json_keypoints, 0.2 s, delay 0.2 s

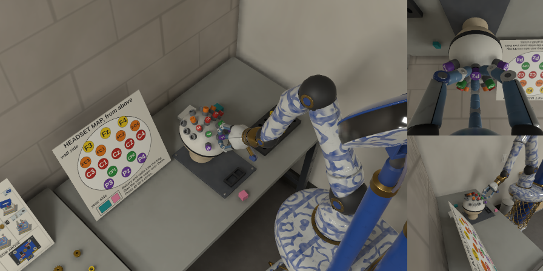R 558 58 950, 74 11 -67, 22 90 38, 18, tips 0 -16 147, 15 9 146, -15 9 146. Base. Camera -247 762 2331, 49 -37 -79, -61 -79 -1
{"arm": {"points": [470.0, 45.5, 1030.3, 554.2, 41.2, 942.9, 562.4, 75.1, 957.2], "thumb": [0.0, -15.6, 146.7], "index": [15.5, 8.7, 146.4], "middle": [-14.8, 8.6, 146.1]}, "base": [0.0, 0.0, 0.000]}

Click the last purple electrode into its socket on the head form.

{"arm": {"points": [457.5, 35.8, 1047.1, 536.5, 28.1, 954.5, 547.0, 67.4, 970.5], "thumb": [0.0, -19.7, 145.6], "index": [18.1, 10.3, 145.2], "middle": [-17.3, 9.9, 145.1]}, "base": [-0.1, 0.1, 0.000]}
